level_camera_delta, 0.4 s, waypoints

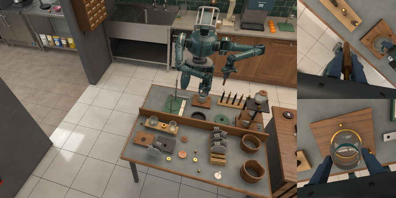R 475 1363 1335, -2 100 -1, -95 -1 30, 65. L 666 1199 1378, 0 100 -1, -97 0 -23, 18. Base. Camera 1480, -4 73 69, 100 5 0

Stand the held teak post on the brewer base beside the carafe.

R481432519 L494502496500502500482 B500500500
